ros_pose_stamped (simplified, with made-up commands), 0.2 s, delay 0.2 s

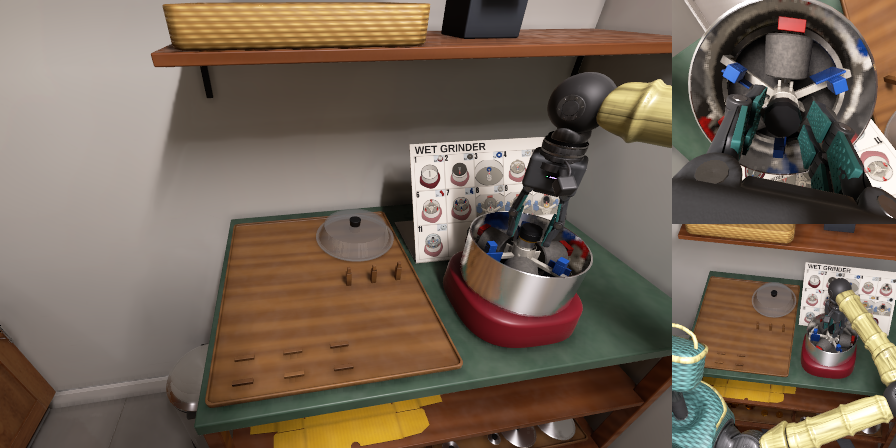R 705 -289 204, 0 0 -100, 46 89 0, 48. Base. Head 8 34. Camera 138 11 566, 82 11 -56, 14 -99 0
pose: {position: {x: 0.7051, y: -0.2885, z: 0.2037}, orientation: {x: -0.237, y: -0.971, z: 0.002, w: 0.000}}
gripper: {position: 0.0482}
base: {forward: 0.0000, left: 0.0000, turn_left: 0.000}
head: {pan: 0.138, tilt: 0.597}

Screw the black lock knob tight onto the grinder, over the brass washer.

pose: {position: {x: 0.7055, y: -0.2881, z: 0.2038}, orientation: {x: -0.241, y: -0.970, z: 0.003, w: -0.001}}
gripper: {position: 0.0003}
base: {forward: -0.0001, left: 0.0001, turn_left: 0.000}
head: {pan: 0.136, tilt: 0.597}
